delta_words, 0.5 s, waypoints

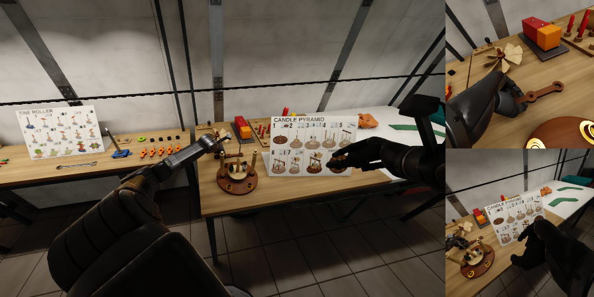R 290 269 280, -46 77 45, 70 0 71, 21, tips 15 21 124, 15 72 126, 6 44 75, -10 40 66, -21 39 59. L 5 587 650, 40 91 5, 14 -1 -99, 5, tips 15 -31 125, 16 -58 126, 6 -43 74, -10 -40 66, -21 -39 59. Base. Head 44 39. Camera 603, -1 64 77, 100 1 0

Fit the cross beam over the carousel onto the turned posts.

R right 0 tipaway 0 open 1t500500500i500501500m500500500r500500500l501500501 L up 45 away 1 tipaway 0 close 5t501492497i501510496m500500495r500500495l501500495 B500500500 E501500
